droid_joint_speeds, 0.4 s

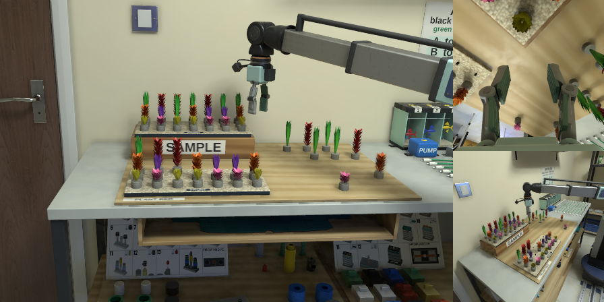R joints 51 98 199 199 0 -97 -6, 583 -663 175, 1 0 -100, -70 -71 0, 49. Torso joints 658. Base. Camera 836 690 445, -11 -95 -29, -99 11 3

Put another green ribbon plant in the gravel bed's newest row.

[0.28, -0.04, -0.002, -0.002, 0.00, 0.04, -0.28, 0.49, 0.000, 0.000, 0.000, 0.000]
